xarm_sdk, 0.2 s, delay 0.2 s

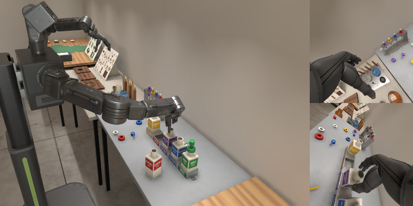R 543 -391 171, 0 -2 -100, 52 85 -2, 46, tips 12 10 105, 20 68 105, 5 68 105, -8 34 53, -18 33 47. L 482 303 415, 0 0 -100, -100 0 0, 81, tips 13 10 103, 18 -89 104, 3 -90 105, -11 -90 102, -24 -88 86. Base. Camera -93 -1189 829, 50 74 -45, 84 -55 4
right.set_servo_cartesian([542.9, -391.5, 170.6, -179.1, 0.7, 148.6])
right.set_gripper_position(487)
right.move_thumb(12.3, 9.5, 104.7)
right.move_index(20.0, 68.2, 105.2)
right.move_middle(5.1, 68.3, 105.4)
right.move_ring(-8.4, 33.7, 52.9)
right.move_little(-18.0, 32.9, 47.2)
left.set_servo_cartesian([482.0, 302.6, 415.1, 179.8, -0.1, -90.0])
left.set_gripper_position(850)
left.move_thumb(12.6, 10.4, 103.3)
left.move_index(17.7, -89.0, 104.2)
left.move_middle(3.4, -89.5, 105.2)
left.move_ring(-10.5, -90.1, 102.1)
left.move_little(-23.7, -87.9, 85.7)
base.move(0.0, 0.0, 0.0)

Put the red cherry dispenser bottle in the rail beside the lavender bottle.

right.set_servo_cartesian([469.0, -435.9, 182.5, -179.8, 0.3, 129.1])
right.set_gripper_position(492)
right.move_thumb(13.0, 9.7, 104.8)
right.move_index(19.9, 68.5, 105.2)
right.move_middle(5.2, 68.6, 105.4)
right.move_ring(-8.4, 33.7, 54.8)
right.move_little(-17.8, 32.9, 49.5)
left.set_servo_cartesian([481.2, 301.7, 415.7, 179.9, 0.0, -90.0])
base.move(-0.1, 0.1, 0.0)
